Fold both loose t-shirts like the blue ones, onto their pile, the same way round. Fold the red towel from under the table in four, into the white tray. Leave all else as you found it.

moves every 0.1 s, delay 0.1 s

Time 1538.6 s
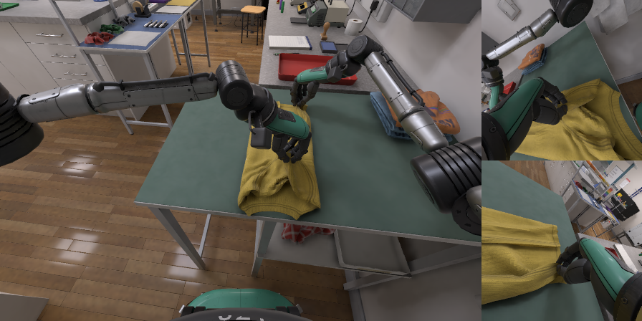C551 R552593390495600505424493565000t515546622i521559626m504557624r488553622l472555610e586559293 L530586325508600502403508479000t516455622i521441625m504447624r487448622l473446609e421538298 E500545

L494505500
hold
R500499499
L500499500
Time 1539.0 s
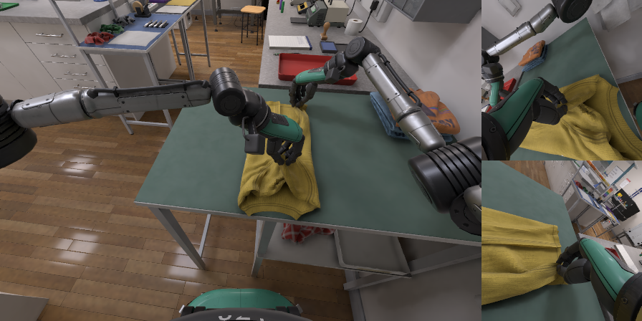C551 R551594390495600505424493565000t515546622i521559626m504557624r488553622l472555610e586559293 L528587325508600501403508477000t516455622i521441625m504447624r487448622l473446609e420538297 E500545

hold
hold
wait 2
R497500501 L497502499501499499500
R493501501 L493504499501498499500
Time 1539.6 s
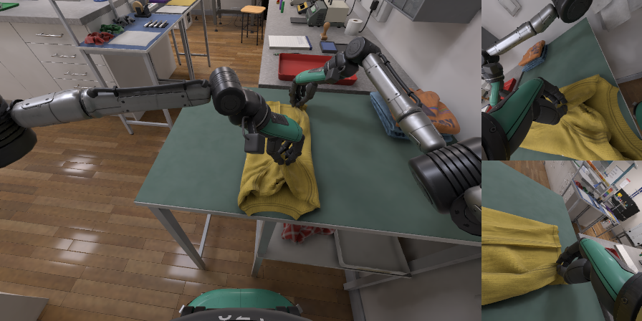C551 R551594390495600505424493565000t515546622i521559626m504557624r488553622l472555610e586559293 L528587325508600501403508477000t516455622i521441625m504447624r487448622l473446609e420538297 E500545

R490501501 L490504499500497500500
R491501500 L491504498
R492502501 L493505498500498500500
R492504501 L494506499500497500500
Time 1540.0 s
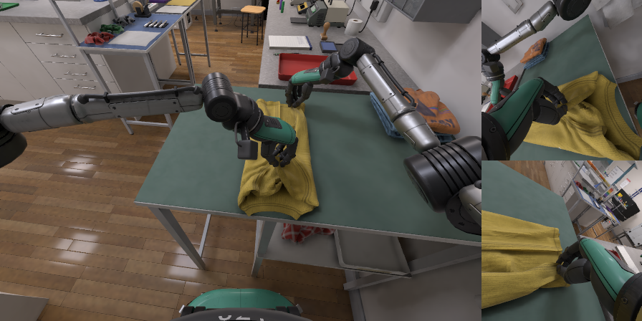C551 R548594391495600505424493565000t515546622i521559626m504557624r488553622l472555610e584559293 L525589324509600503404509475000t516455622i521441625m504447624r487448622l473446609e416539295 E500545

R492504501 L494505499
R493504501 L494505500500498500500
R495502501
hold
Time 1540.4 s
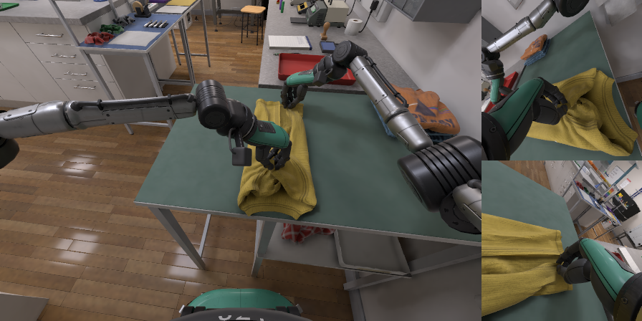C551 R545596391495600505424493565000t515546622i521559626m504557624r488553622l472555610e582559294 L522591324509600503405509471000t516455622i521441625m504447624r487448622l473446609e414540294 E500545

hold
hold
hold
R498499501 L497500499
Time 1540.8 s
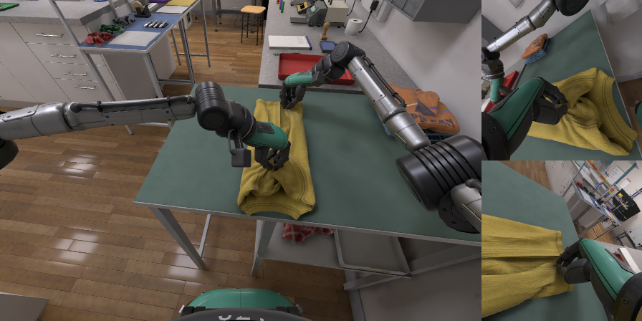C551 R544596391495600505424493565000t515546622i521559626m504557624r488553622l472555610e581559294 L522591324509600503405509471000t516455622i521441625m504447624r487448622l473446609e413540294 E500545

R495498503t501508496i500490496m500497499r500502500l500501500 L493500498t500492497i499509497m500501500r500498500l500498500
R494497504t500493501i500500499m500504500r500508500l499508500 L492499498t499506501i500499499m500493501r500492500l499491500e493496496
R494497504t500489503m500503501r500507500l500505500 L491498499t499510502i500499500m500494501l501494500
R491496504t499482503i500507500m500509501r500508500l500506500 L489498499t499517503i500493501m500488501r500492499l501492500
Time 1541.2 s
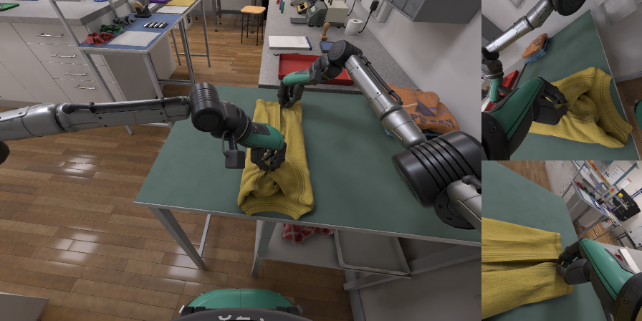C551 R542596393495600505424493565000t515544622i521558625m504558624r488558622l471560610e580558295 L519591324509600503405509471000t516457622i521441625m504443624r487444622l472441609e412540293 E500545

R490498503t500483502i500510501m500508501r500509500l501507500 L488500499t499516502i500491501m500490501r500491500l500492500
R494498502t500490500i500507500l501507500 L492499499t500509501i500493500r500492500l500493500
Ri500503500l501506500 Li500497500m500498500l499494500
R500499500 L500500500
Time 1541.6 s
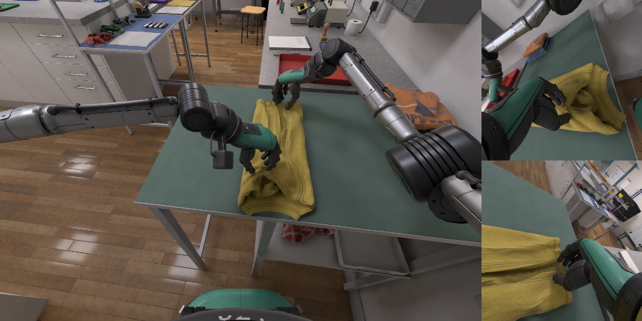C551 R539595394495600505424493565026t515526624i521567625m504567625r488567622l473567610e577557297 L515591323509600503405509471026t515474624i521433625m504432626r487434621l473433609e408539291 E500545

hold
hold
R499493500t500496500i500504500m500504500r500504500l500504500 L498493499t500503500i500497500m500497500r500497500l500497500
R499486499 L497486499t500504500i500496500m500496500r500496500l500496500
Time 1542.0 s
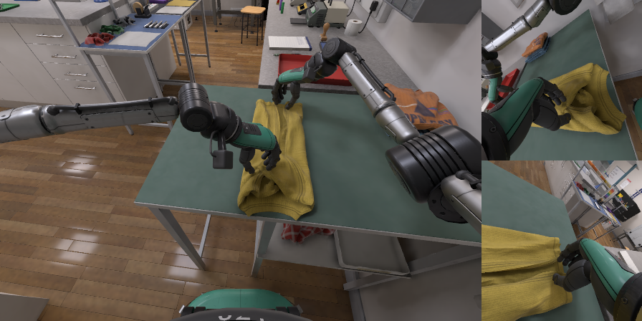C551 R539594394495600505424493565028t515525624i521568625m504568625r488569622l473570610e577556297 L515590323509600503405509471027t515474624i521432626m504432625r487432621l472429609e408539290 E500545

R500482499 L496482499
R500483499 L496483499
R499483499 L496484499
R501484497t500497500i500503500m500503500r500503500l500503500 L495484499t500502500i500499500m500498500r500498500l500498500
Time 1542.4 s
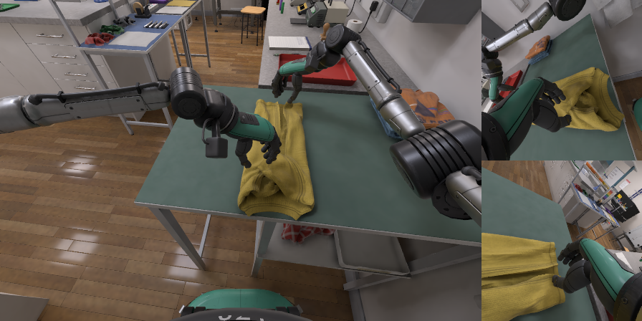C551 R539587394495600505424493565034t515522624i521571625m504571625r488572622l473573610e577555297 L513584323509600503405509471034t515478624i521429626m504429625r487429621l472426609e406537290 E500545

R508484485500501500500l500504500 L490486499499498500500t500503500i500497500m500497500r500497500l500497500
R517485471e536514482 L486489498499497501500r500497500
R521485463500501500500 L484490498500497501500e486492490
R522485462499501500500 L484491498500496501500
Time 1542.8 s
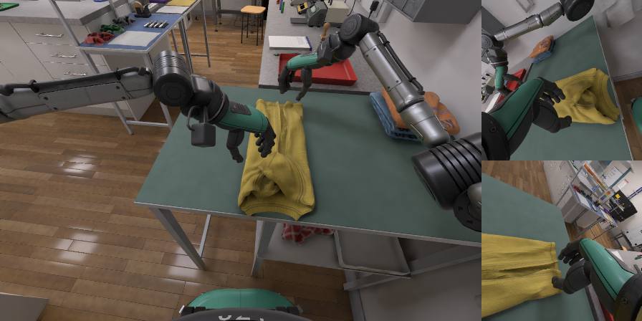C551 R544580385495600505425493566039t515520624i521574625m504574626r488575622l473577610e586557293 L509578322508600503406509468039t515480624i521426626m504426625r487426621l472424609e403534287 E500545

R521485463499501500500 L483491499500496500500
R520486464499501501500 L482491499500497500500
R521486463499501500500 L482491499500497500500
R522485463499501500500 L483491498500496501500
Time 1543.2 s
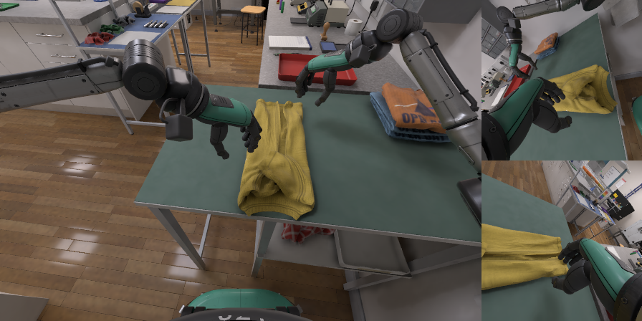C551 R553574369495600506426492567039t515520624i521574625m504574626r488575622l473577610e601561282 L501574322508600503408509463040t515480624i521426626m504426625r487425621l472423609e397532282 E500545

R522485463499501500500 L483491499499496501500
R521485464499501500500 L483491499499497501500
R521485464499501500500 L483490499500497500500
R521485464499502501500 L483491499500496500500
